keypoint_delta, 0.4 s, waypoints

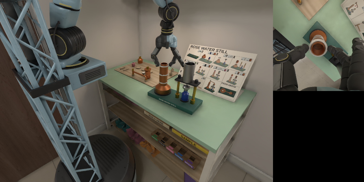R 153 303 813, 1 99 17, 100 0 -6, 54, tips 0 -41 176, 30 103 173, 0 37 178, -30 108 170. Base. Camera 1285, -3 52 86, 100 5 0

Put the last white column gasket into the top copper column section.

R500486500484501502515501500t500492500i500512492m500509500r500510493 B500500500
